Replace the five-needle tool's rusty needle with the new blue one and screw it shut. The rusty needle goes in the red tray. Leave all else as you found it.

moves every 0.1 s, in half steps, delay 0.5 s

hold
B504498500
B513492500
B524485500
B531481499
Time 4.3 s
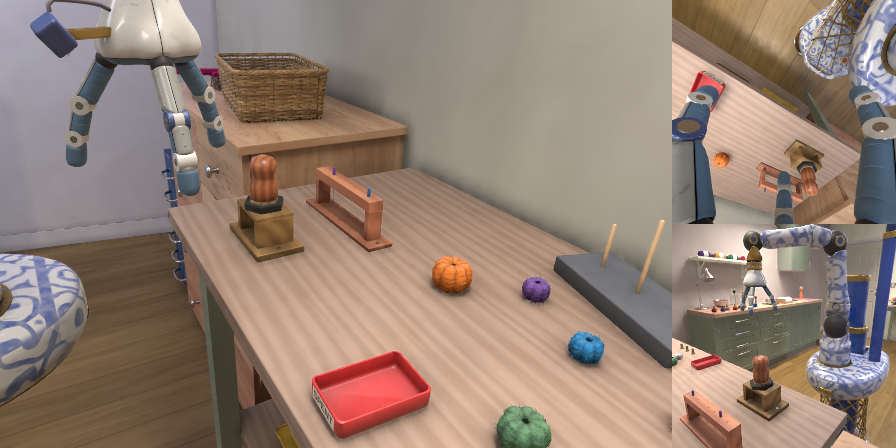C526 R458538364500600500446500584142t500418647i571541647m429541647e379475378

B532480499
B527483500
B517489500
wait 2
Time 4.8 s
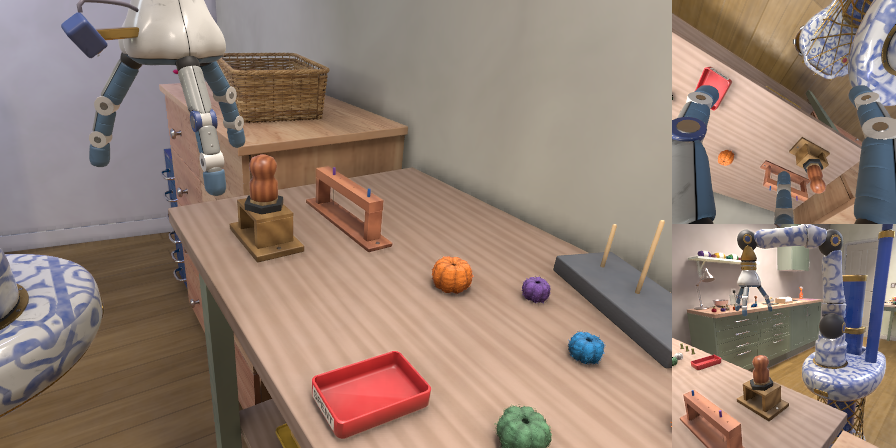C526 R466538364500600500446500584142t500418647i571541647m429541647e384475378

hold
hold
hold
hold
R499504520500530500500t500502500i498499500m502499500
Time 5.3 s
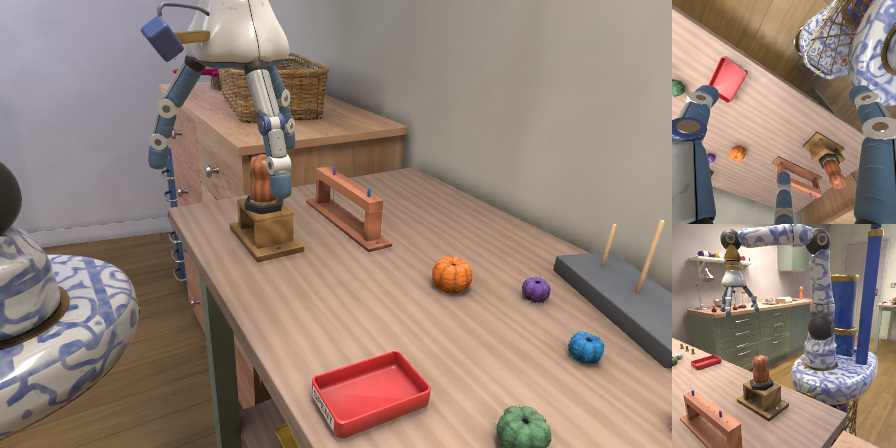C526 R478539364500600500446500584142t500418647i571541647m429541647e398475378

R499508541500562500500t500508500i493496500m507496500
R496510557500582500500t500512500i490494500m510494500
R496510562500590500500t500511500i491495500m509495500
R496512562500594500500t500508500i491495500m509495500
R496512563502596499500t500506500i491495500m509495500
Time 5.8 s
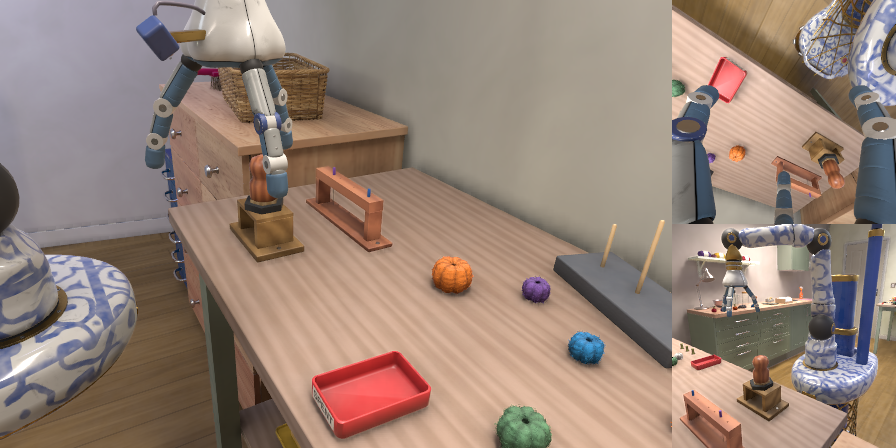C526 R477539364500600500448500586142t500418647i571541647m429541647e398475378

R496512563502596499500t500505500i491495500m509495500
R496512563503596501500t500505500i491495500m509495500
R498512563501596502500t500507500i491495500m509495500
R496512562500596500500t500508500i491494500m509494500
R496512562500596500500t500508500i491494500m510494500
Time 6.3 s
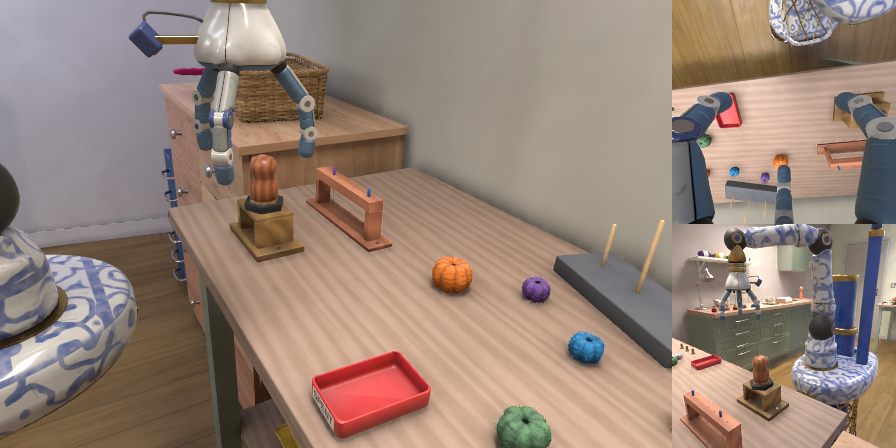C526 R477541379500600499523501597117t500433647i558533647m442533647e396475378

R496512563502596499500t500508500i490494500m510494500
R496512563502594499500t500508500i490494500m510494500
R496512563502594499500t500508500i495497500m505498500
R496512562500596500500t500509500i495497500m505497500
R496512562500596500500t500512500i496498500
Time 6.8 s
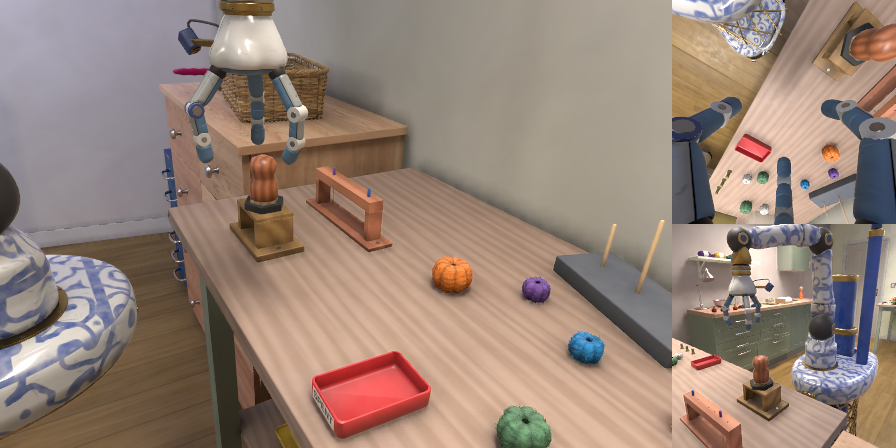C526 R476545396500600499590500545090t500443647i544525647m456525647e397475380

R496512562502594499500t500504499i493496498m507496498
R496512563502594499500t500514496i479488493m521488493
R498512563502596499500t500503500i500500499m501500500
R498512563500596500500t500511498i492496498m508496498
R496512562500594500500t500497502i510506503m490506503
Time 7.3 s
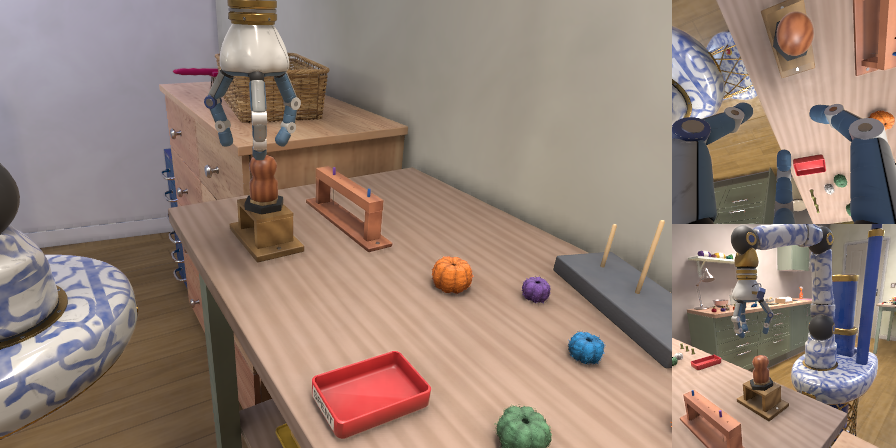C526 R475548413500600499592500460065t500456647i534519647m466519647e399475384

R496510557500586500500
R496508536502556499500
hold
hold
R502498499500500500500
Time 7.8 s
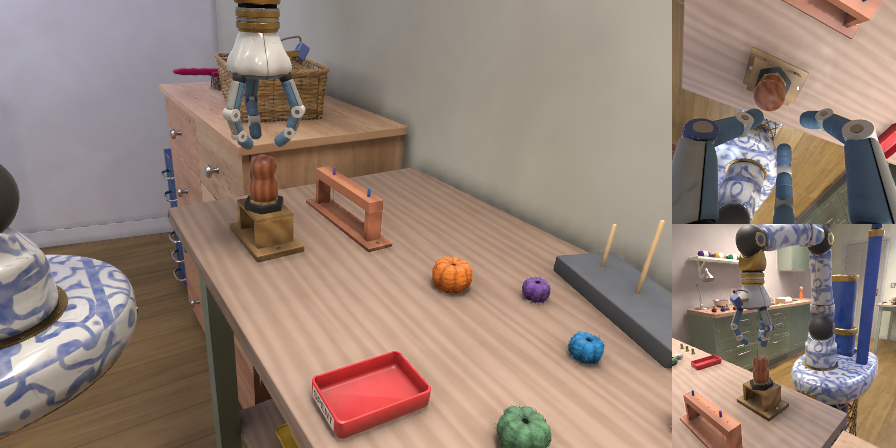C526 R474551429500600499530499404041t500468645i523513644m477514645e404476390

hold
hold
R499516498
R499536498
R499552498
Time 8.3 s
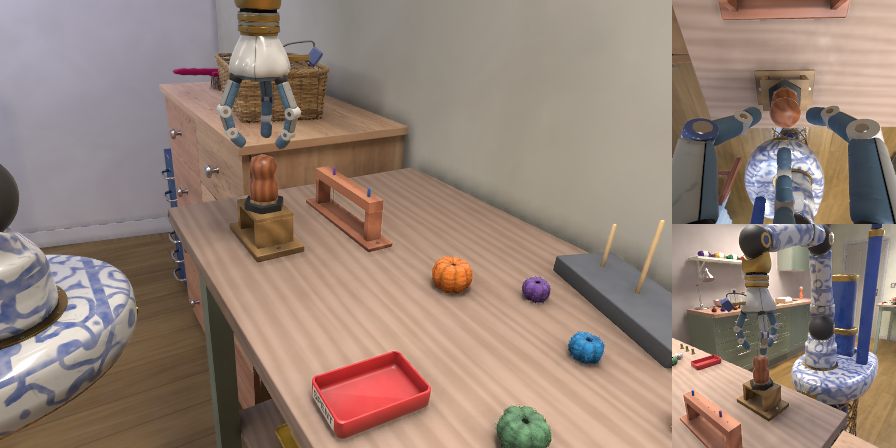C526 R473553436500600500497500400055t500464647i531518646m469518647e406477393

R499558498
R499552498
R499540498
R499522498
hold
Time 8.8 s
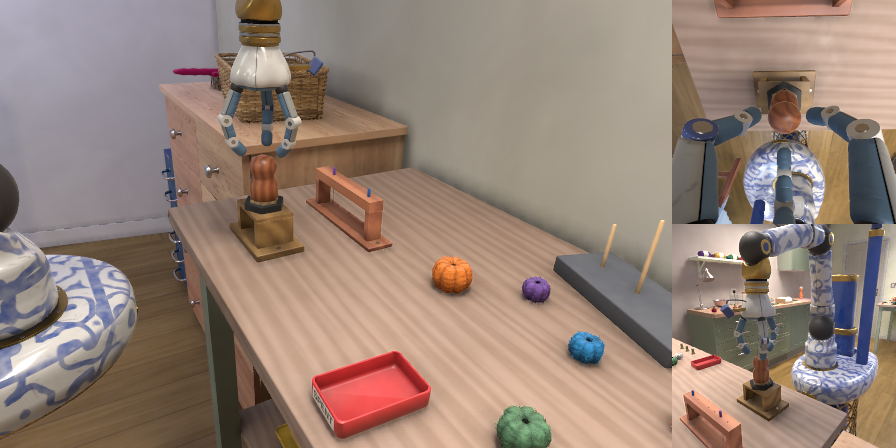C526 R474557436500600500497500400055t500464647i531518646m469518647e406477394

hold
hold
Rt500506500i496498500m504497500
hold
Rt500506500i496498500m504497500
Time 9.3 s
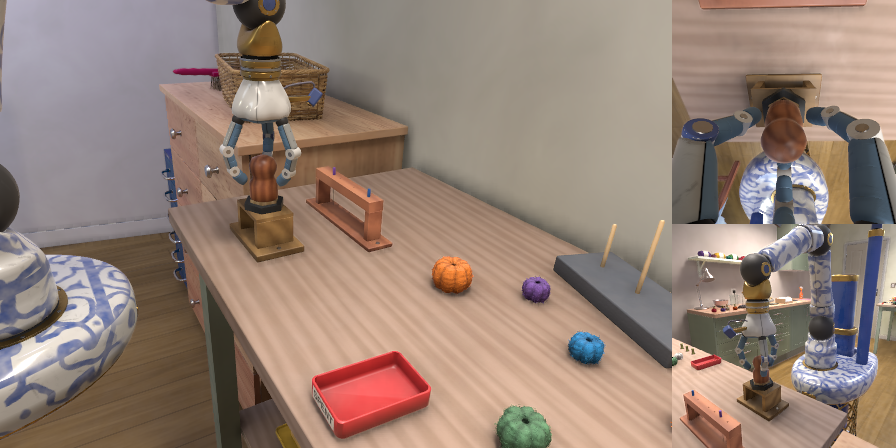C526 R474568435500600500497500400055t500464647i531518646m469518647e408478396

Rt500506500i496498500m505498500
Rt500506500i496498500m505498500
Rt500506500i496498500m505498500
Rt500506500i496497500m504497500
Rt500506500i496497500m504497500
Rt500501500i496497500m504497500
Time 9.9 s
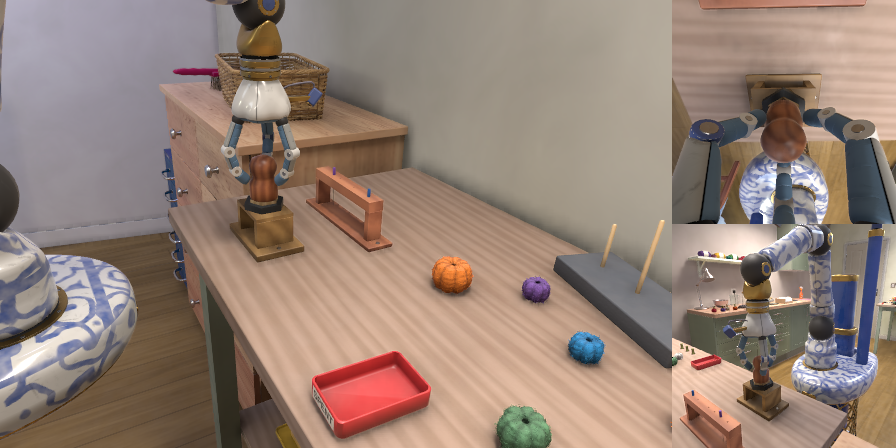C526 R474568435500600500497500400045t500470647i527516646m473515647e408478396

Ri496498500m500500499
Rt500509497i492496497m509494496
Rt500523489i478487487m524486486
Rt500532481i467481475m536479474
Rt500525486i473484482m530482481
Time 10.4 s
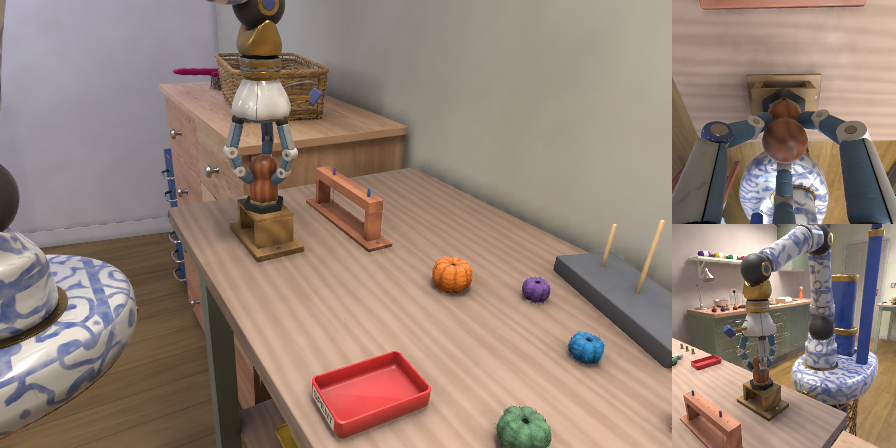C526 R474568435500600500497500400032t500477648i522512647m478513647e408478396

R499500498500490500500t500524487
R499500498500472500500t500523488i473484482
R499500498500442500500t500525487i471483481m531481479
R499500498500412500500t500528484i469480476m535480474
R499500498500392500500t500531481i468477473m540480469
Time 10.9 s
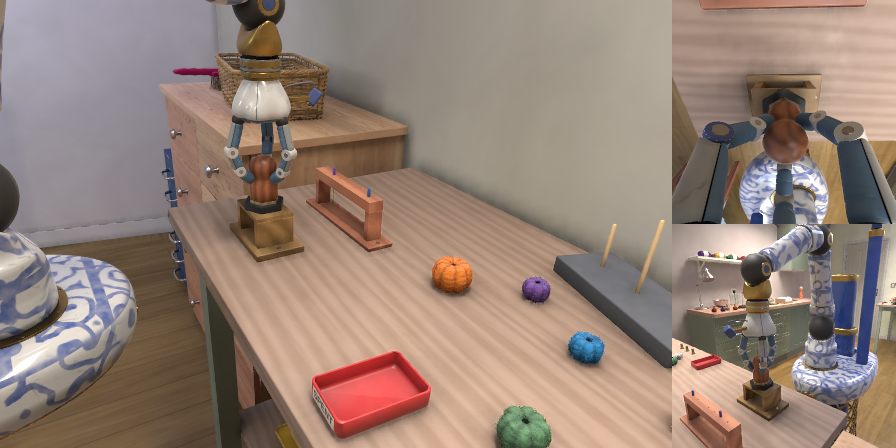C526 R474568435500600500497500400028t500480646i519511646m480512646e408478396

R501500497500384500500t500532480i468473471m543482468
R501500497500384500500i470469471m544486468
R502500499500384500500m545487468
R500500500500384500500
R501500502500384500500i466472469m540483469
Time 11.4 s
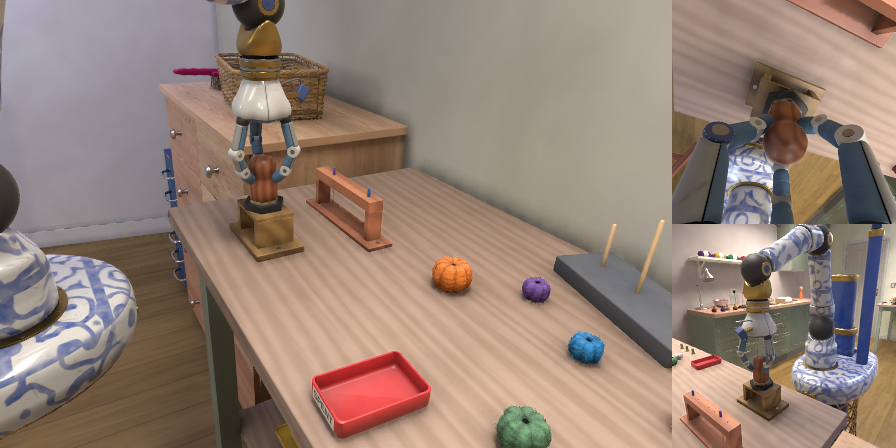C526 R473568435500600500544500410029t500480646i516517646m477507646e408478396

R501500502502384499500
R501500502503386501500
R501500502500386500500i462475469m536482471
R501500502500386500500
R499500503500386500500
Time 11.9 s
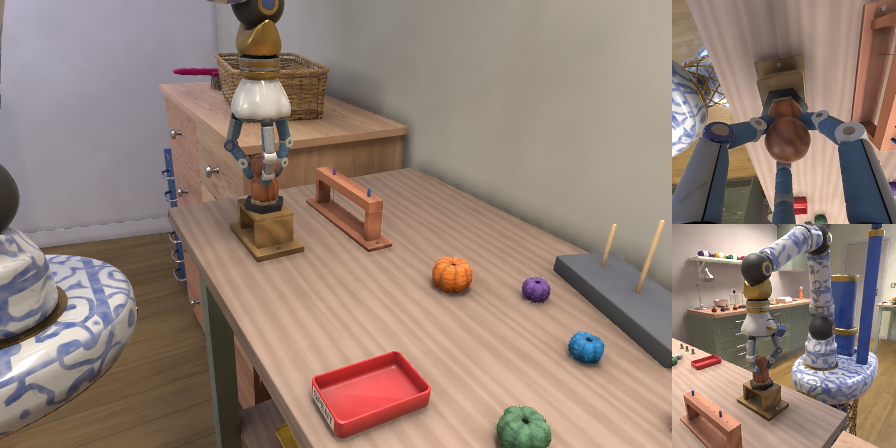C526 R473567435500600500600500493027t500481646i521513646m482511646e409478395

R498500501500386500500
R498500501501386502500
R498500501501386502500
R498500501501386502500t500530481i461476468m536481471
R497500499502386499500
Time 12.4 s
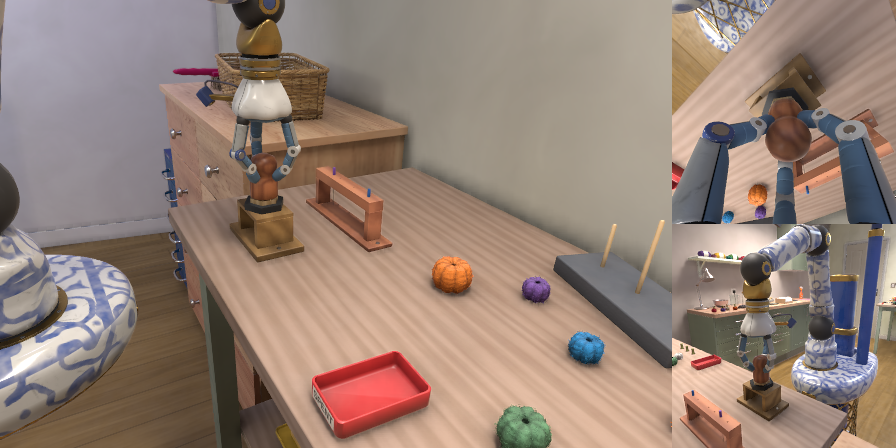C526 R474567435500600500557500582027t500481646i523512646m483512646e409478394

R497500499500384500500
R497500499500386500500
R497500499500386500500
R499500498500386500500
R499500498500400500500
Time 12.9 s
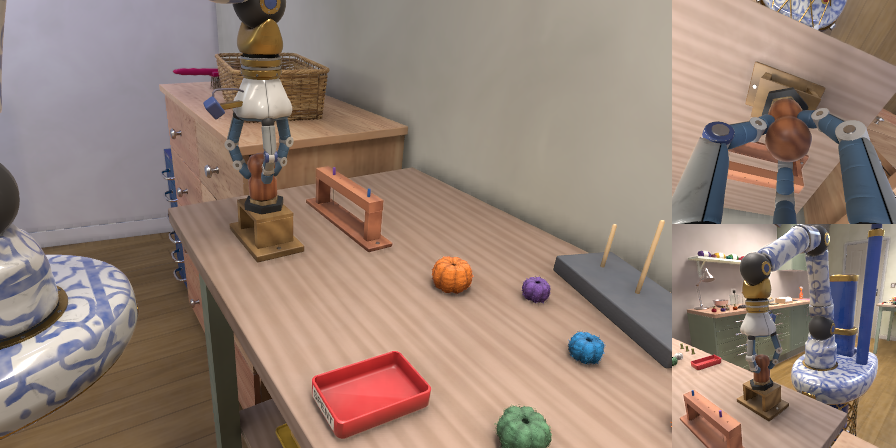C526 R474567435500600500458500591027t500481646i523512646m483512646e410478393

R499500498500426500500
R499500498500454500500
R501500497498480501500
hold
Rt501530482i460476467
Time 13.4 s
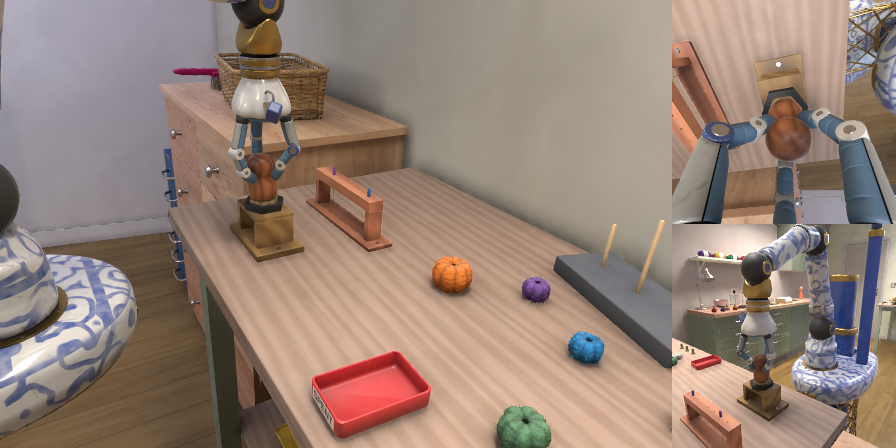C526 R474567436500600500401500510027t500481645i523512646m483512646e410478392

hold
Rt500516492i477486487m520489488
Rt500500499i499500500m501500500
R499500498500504500500t500499500i501500500m499500500
R499500498500506500500t500499500i501500500m499501500
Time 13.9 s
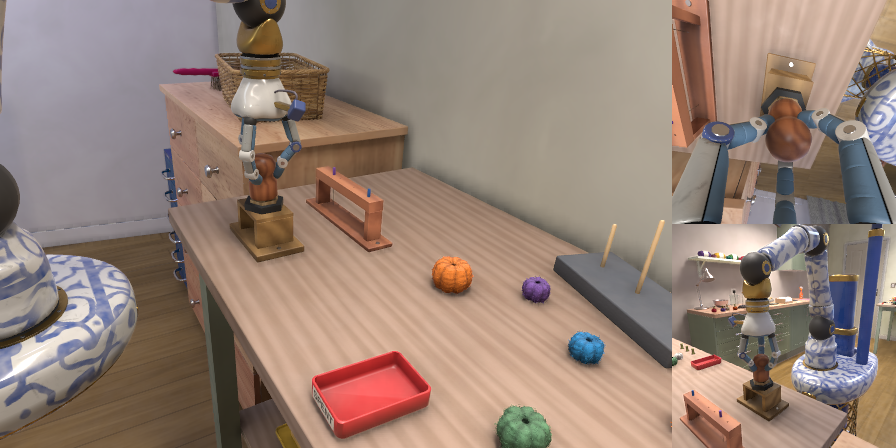C526 R474567436500600500402500482027t500481646i523512646m483512646e411478392

R499500498500532500500t500499500i501500500m499501500
R499500498498574501500t500498500i501501500m498501500
R500500500498604501500t500494500i503503500m494502500
R500500500498612501500t500493500m493502500
R500500500500614500500i500501499m495501500
R500500500500614500500
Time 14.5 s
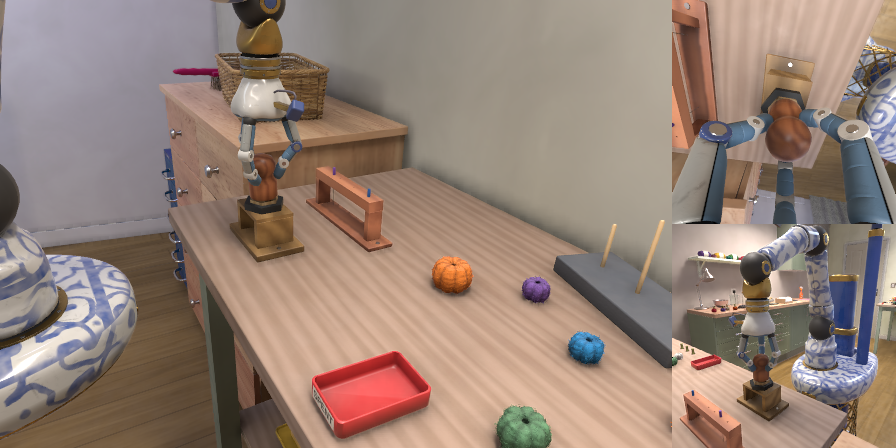C526 R474567435500600500401500486033t500478646i525513647m481513646e410478392

R500500500500616500500
R500500500498616501500i499500500
R500500500498614501500
R501500502500614500500
R500500500500614500500
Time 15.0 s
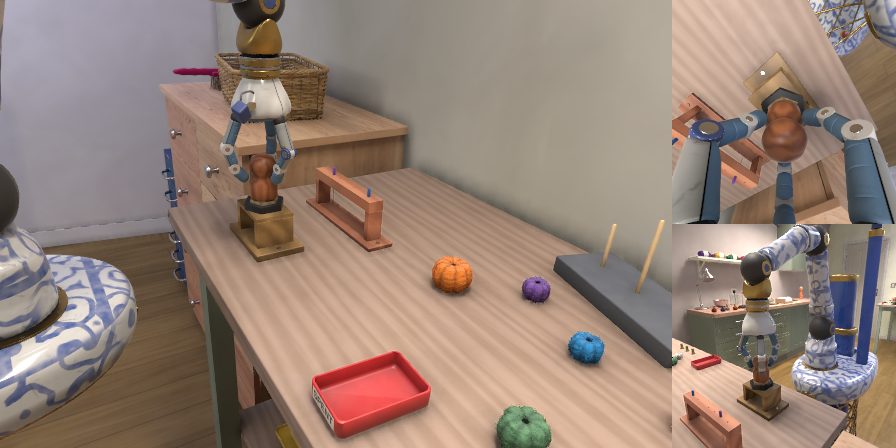C526 R473567435500600500430500572044t500470646i527515647m475515646e410478393

R500500500500614500500
R500500500500616500500
R500500500500614500500
R500500500500614500500
R500500500500614500500
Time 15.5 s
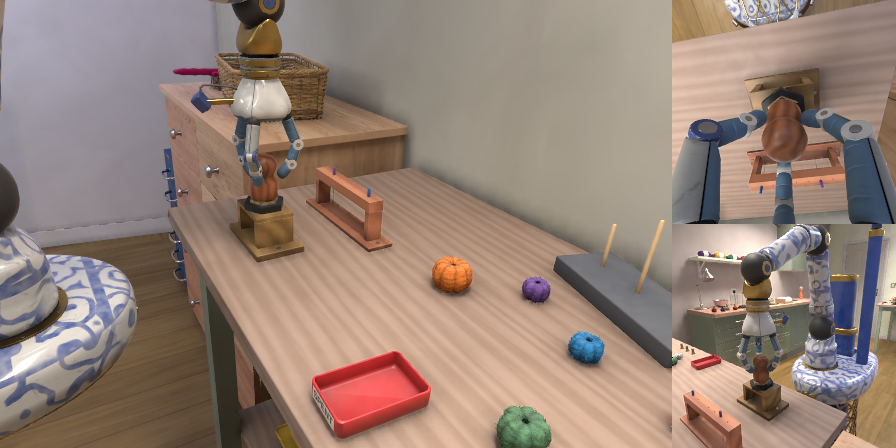C526 R474567435500600500527500596043t500470646i526515646m474515646e410478393

R500500500500614500500
R500500500500614500500
R500500500500616500500
R500500500500616500500
R499500498500614500500
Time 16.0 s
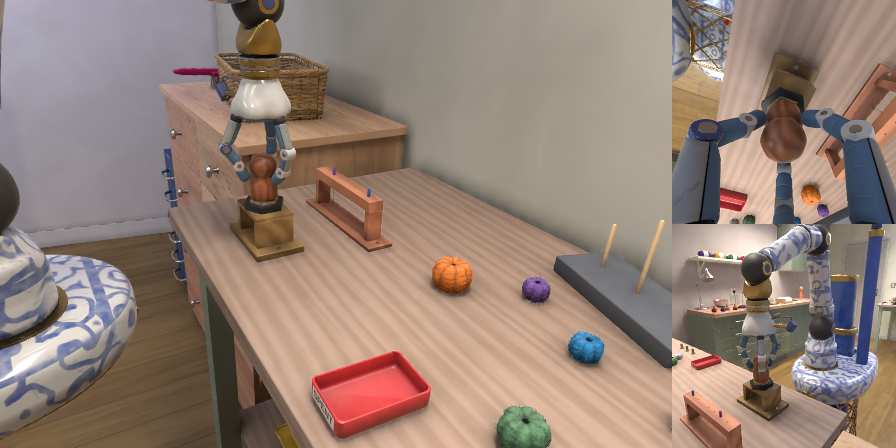C526 R473567435500600500597500525043t500470646i526515646m474515646e409478394

R500500500500614500500
R500498500500608500500
R500500500500594500500
R500500500500566500500
R500500500500532500500
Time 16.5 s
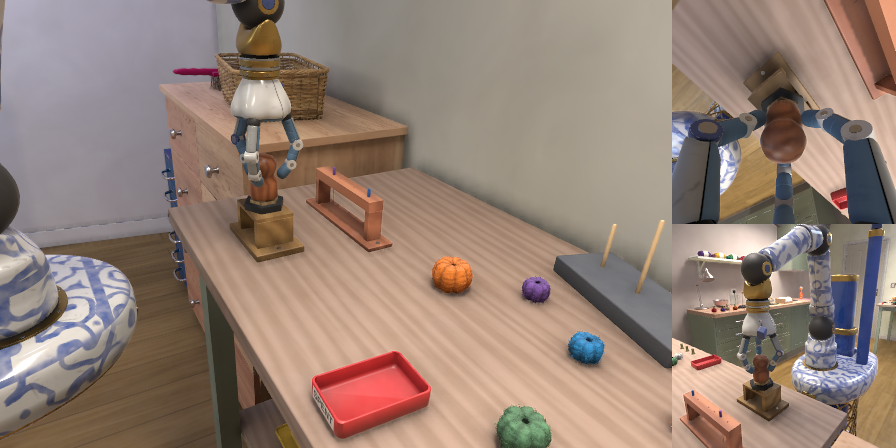C526 R474567435500600500570500429043t500470646i526515646m474515646e409478395

hold
hold
Rt500502500i498499500m502499500
Rt500504500i496498500m504498500
Ri496498500
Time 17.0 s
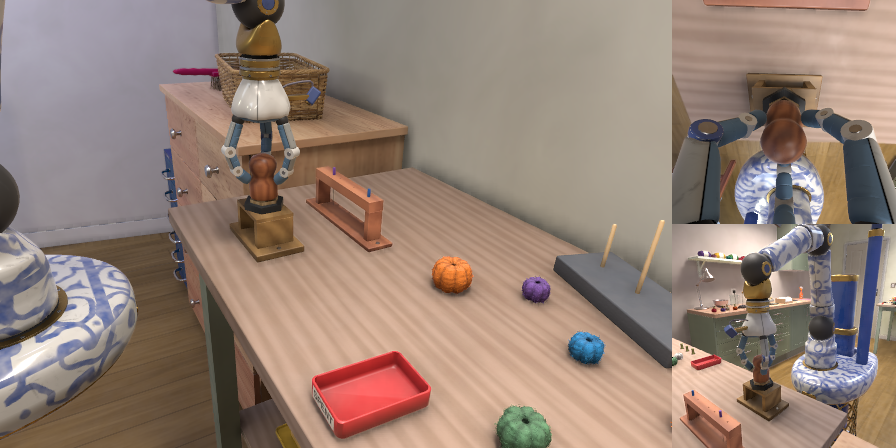C526 R473567435500600500498500400043t500470646i526515646m474515646e408478395

Rt500504500i496498500m504498500
R500500500500498500500t500504500i496498500m504498500
R500500500500494500500i496498500m504498500
R500500500500484500500t500499500i499499500m499500500
R500500500500468500500t500504498i494496497m506496497
R500500500500436500500t500509496i488493494m512493494
R500498500500404500500t500511496i487492493m515492493
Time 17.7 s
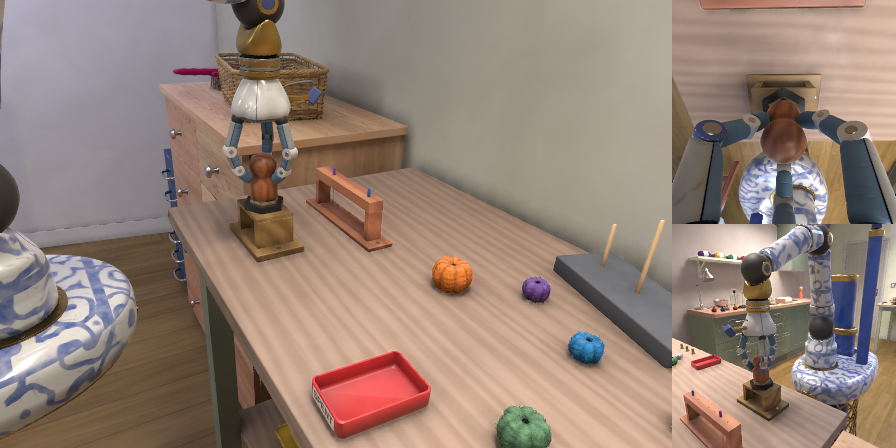C526 R473567435500600500497500400035t500474646i522513646m478513646e408478395

R500498500500388500500t500509497i489493495m513495495
R500498500500386500500t500509497i488491494m514494494
R500498500501386502500t500511496i486490493m515493493
R500498500501384502500m516493493
R500498500500384500500
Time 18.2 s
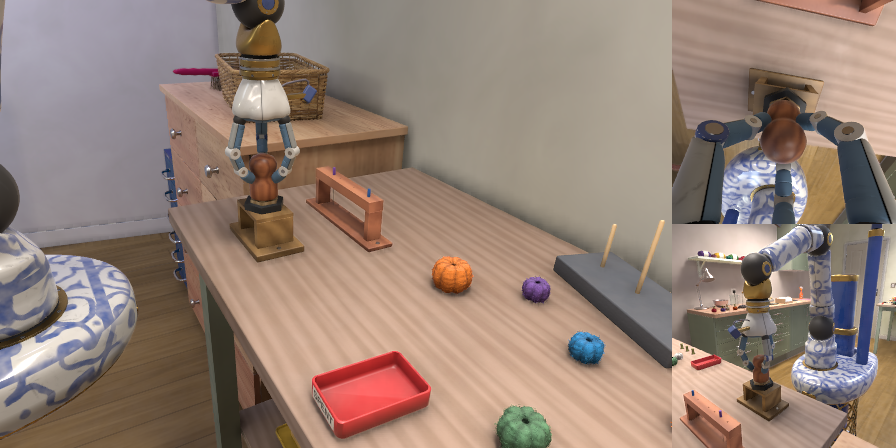C526 R473567435500600500524500403031t500476646i519512646m479511646e408478395

R500498500502386499500
R500498500502386499500
R500498500500384500500
R500498500500384500500
R500500500500384500500
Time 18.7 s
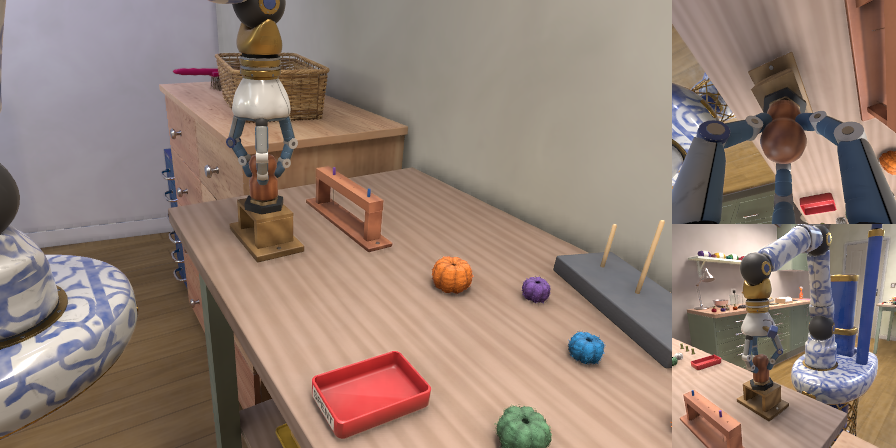C526 R473567435500600500596500470029t500477646i519511646m480511646e409478395

R500500500500386500500
R500498500500386500500
R500498500500386500500
R500498500502384499500
R500498500502384499500
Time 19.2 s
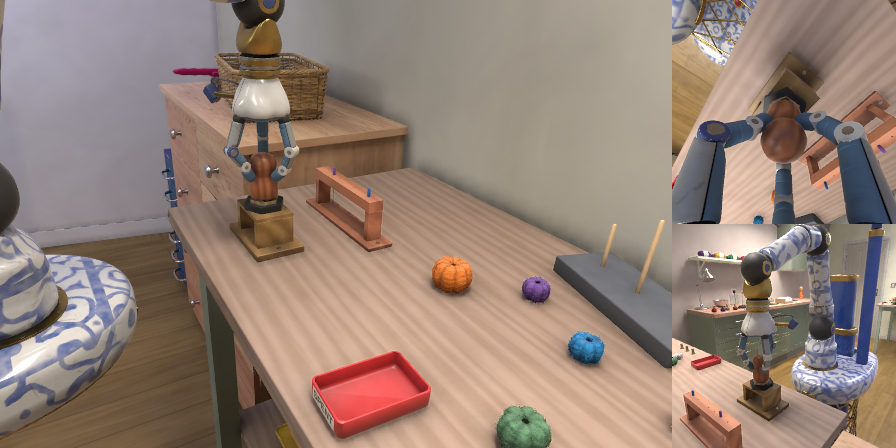C526 R473567435500600500573500568029t500477646i520511646m480511646e409478394

R499500498500384500500
R500500500500384500500
R500498500500384500500
R500498500500386500500
R500498500500390500500
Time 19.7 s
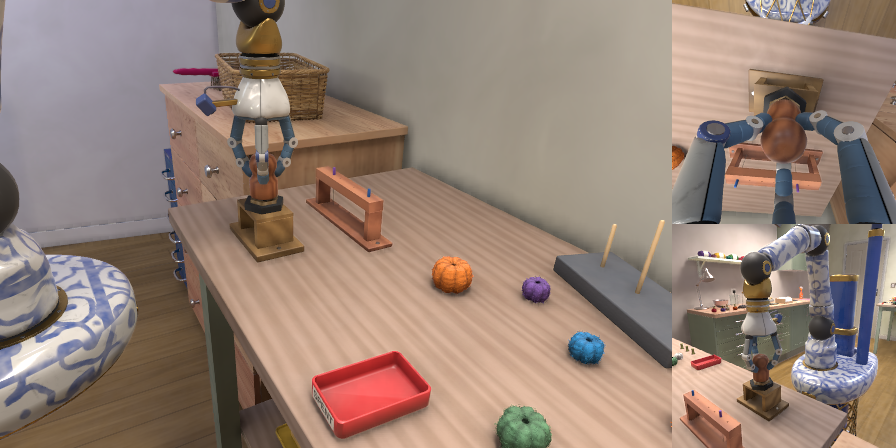C526 R473567435500600500478500598029t500477646i520511646m481511646e410478393

R500498500502412499500
R499500498502440499500
R499500498500470500500i485490492m515494493
hold
R500500500500498500500
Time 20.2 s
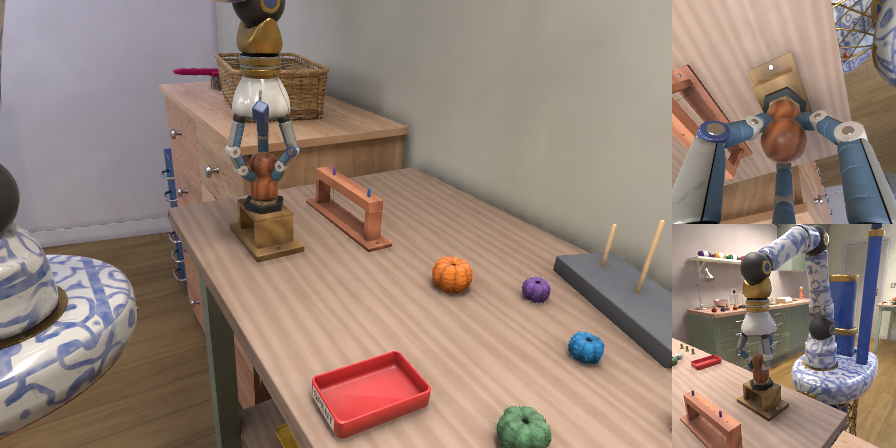C526 R473567435500600500405500530029t500477646i520511646m481511646e410478392

hold
hold
Rt500509496i488492494m512495495
R500498500500502500500t500503499i496497499m504498499
R500498500500504500500t500499500i501500500m499500500
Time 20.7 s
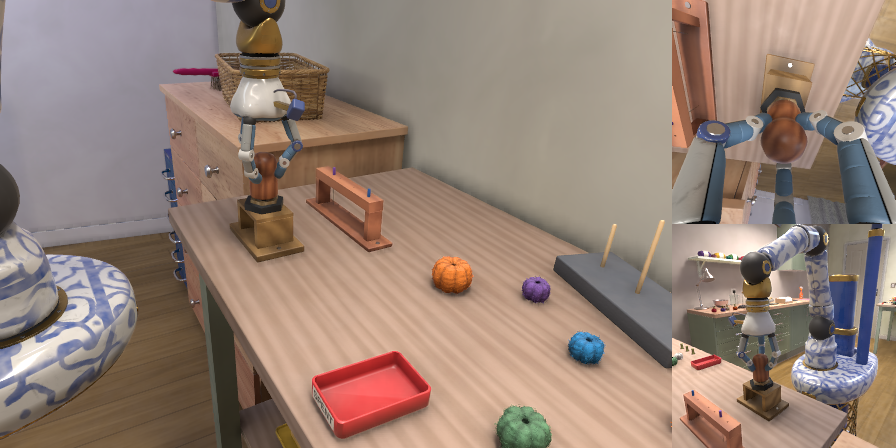C526 R473567435500600500402500482029t500477646i520511646m481511646e410478392

R500500500500514500500t500499500i501501500m499501500
R500500500500552500500t500498500i501501500m498501500
R500500500500590500500t500498500i502501500
R500500500498610501500t500497500i502502500m497501500
R500500500498614501500t500498500m498501500
R502500499500614500500i502501500
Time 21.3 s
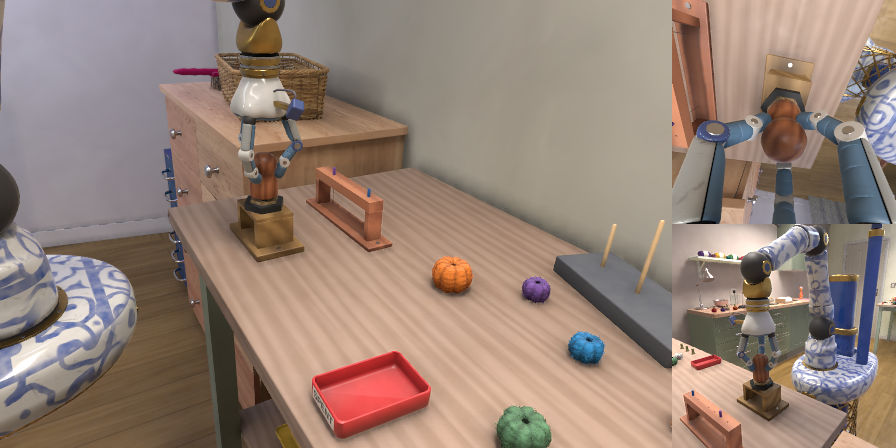C526 R473567435500600500401500483031t500476646i521512647m480512646e410478392

R500498500500614500500t500499500i502501500m498501500
R500500500500614500500
R500500500498614501500t500499500
R500500500500614500500
R500500500500614500500
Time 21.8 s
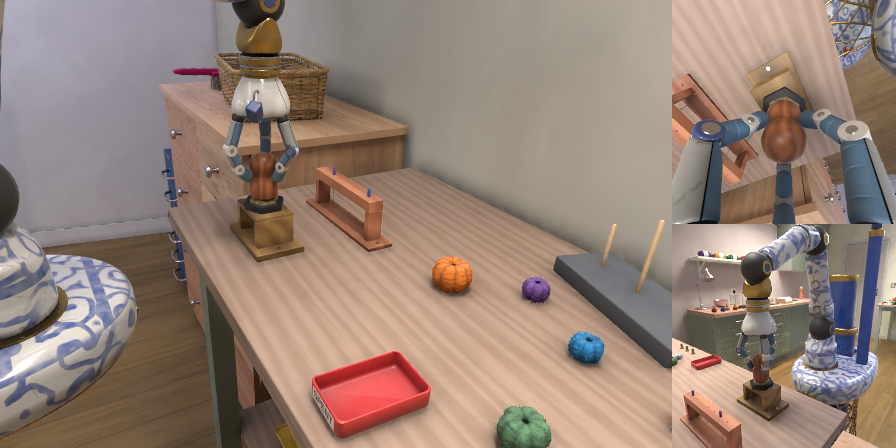C526 R473567435500600500417500556038t500472646i523514647m477513646e410478393

R500500500500614500500
R500500500501616502500
R500498500501614502500
R499498498498614501500
R500500500498614501500
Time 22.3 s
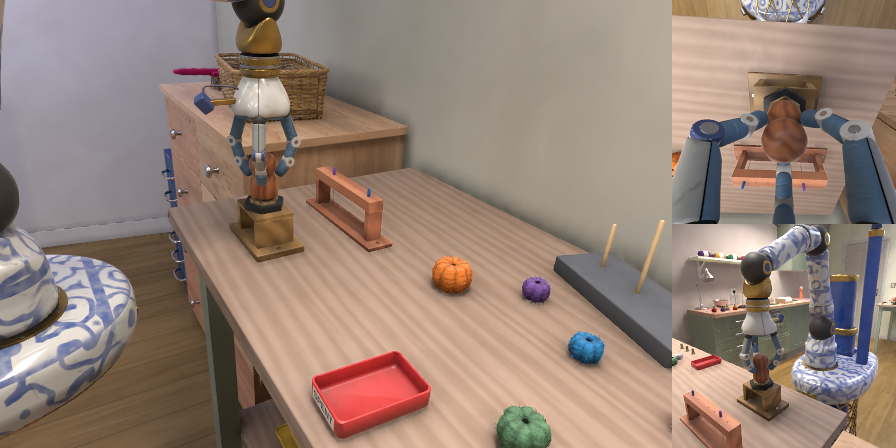C526 R474567435500600500507500600042t500471646i525514647m475514646e410478393

R500500500500616500500
R500500500500616500500
R500500500500614500500
R500500500500614500500
R500498500498614501500
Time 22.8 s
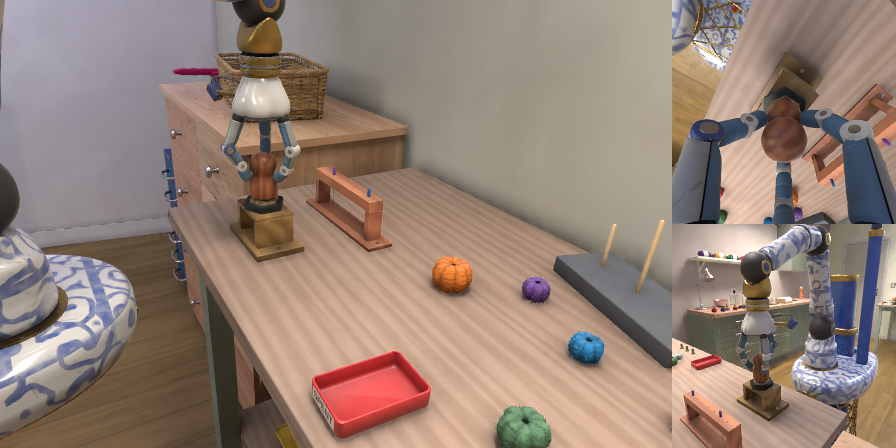C526 R473567435500600500589500545042t500471646i525515647m475514646e409478394

R500498500498614501500
R500500500500612500500
R500500500499602498500
R500500500500584500500
R500500500500550500500
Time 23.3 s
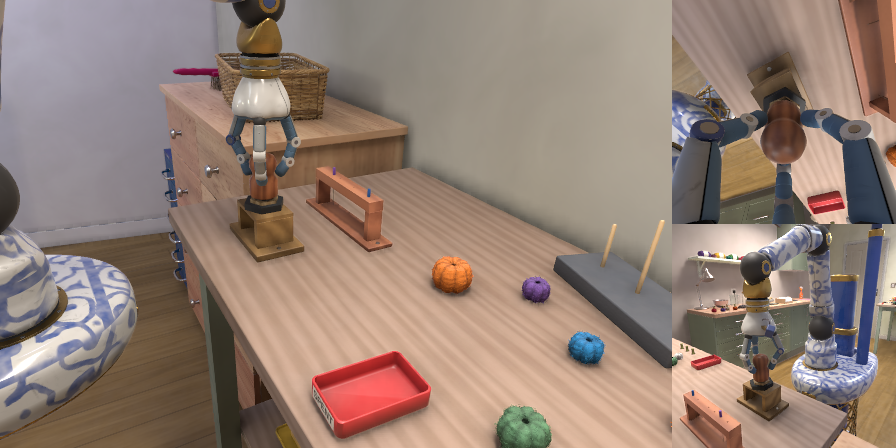C526 R473567435500600500583500445042t500471646i525515647m475514646e409478395

hold
hold
hold
Rt500502500i497499500m502499500
Rt500504500i496497500m504498500
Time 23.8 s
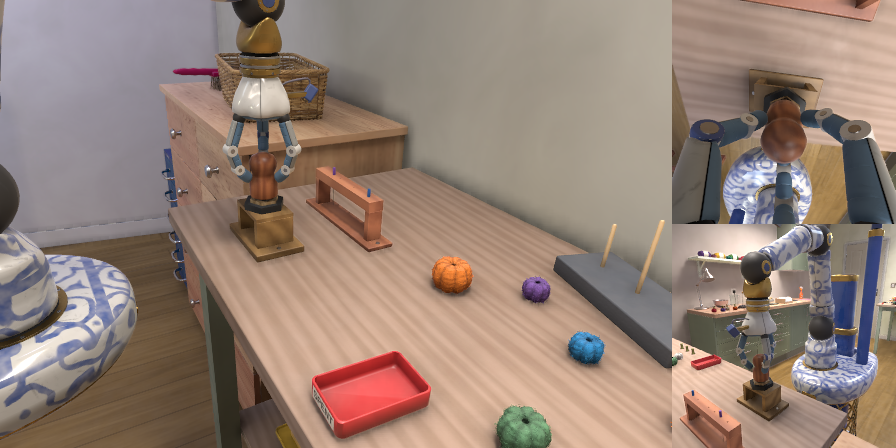C526 R473567435500600500505500400042t500471646i525515647m475514646e408478395

Ri496497500
R500500500500498500500t500504500i496497500m504498500
Rt500504500i495498500m504498500
R500500500500496500500t500501501i499500500m500500501
R500500500500484500500t500503498i494497497m506497497
R500500500500468500500t500508496i488493494m512493494
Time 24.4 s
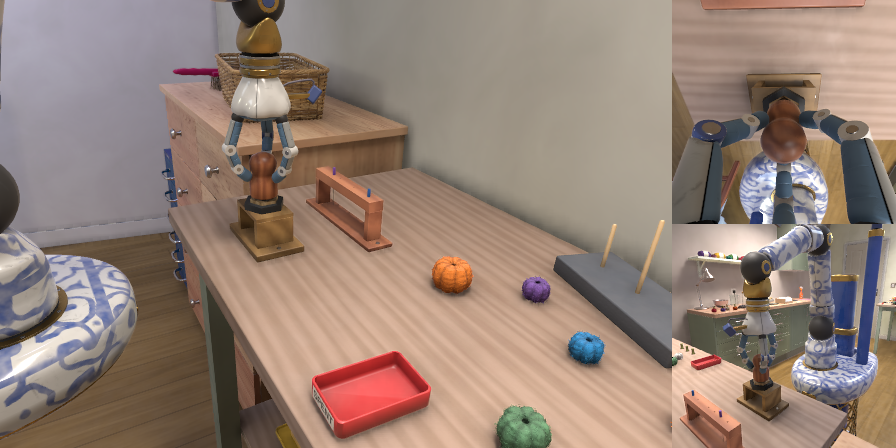C526 R473567435500600500497500400036t500474646i523513647m477513646e408478395

R500500500500436500500t500512494i483490491m517490491
R500498500500404500500i485490492
R500498500500388500500m515492493
R500498500500386500500
R500498500500384500500
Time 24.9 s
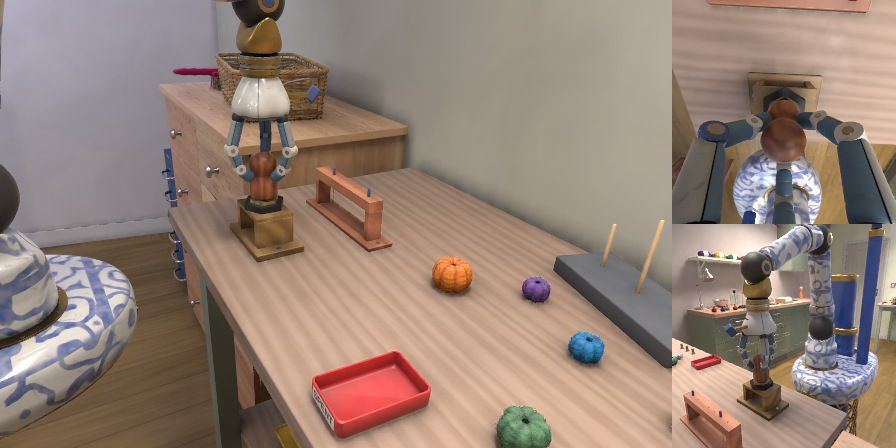C526 R473567435500600500506500400031t500476646i520512647m479512647e408478395

R500498500501384502500
R499498498501386502500
R499498498502384499500
R499498498502384499500
R500498500500386500500
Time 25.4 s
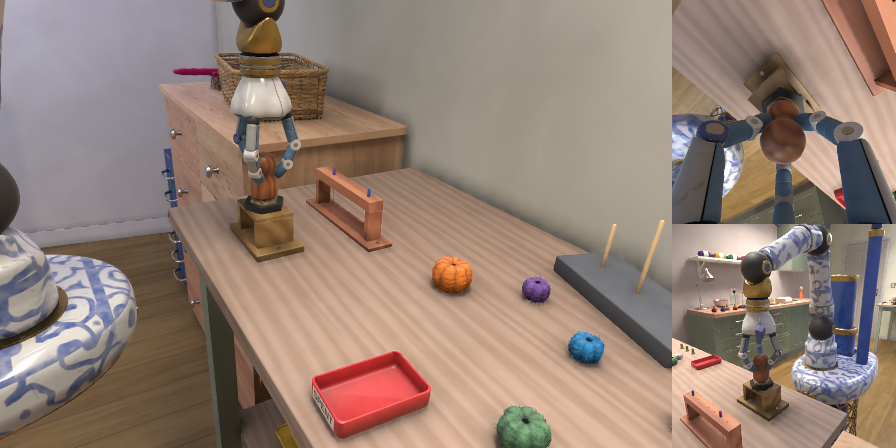C526 R474567435500600500581499442029t500477646i519511646m480511646e409478395

R500500500500386500500
R500500500500384500500
R499498498500384500500
R500498500500384500500
R500498500500386500500
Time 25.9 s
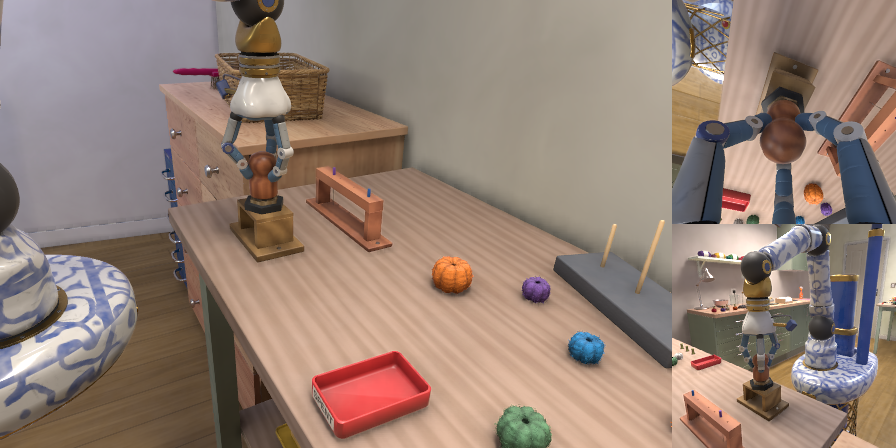C526 R473567435500600500591499542029t500477646i519511646m480511646e409478394

R500498500500386500500
R500498500500384500500i486489493
R500498500500384500500
R502500499502386499500
R502500499502386499500
